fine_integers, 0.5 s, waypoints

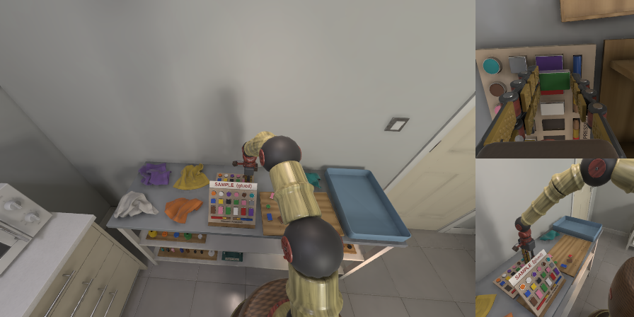R 712 -40 872, 0 0 -100, -96 29 0, 41. Base. Camera 60 173 1742, 70 -16 -69, -22 -98 0
71239,-4020,87226,18753,-25140,0,4114,0,0,0

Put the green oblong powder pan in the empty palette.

74622,5380,85999,18773,-25183,-83,3629,19,34,-2
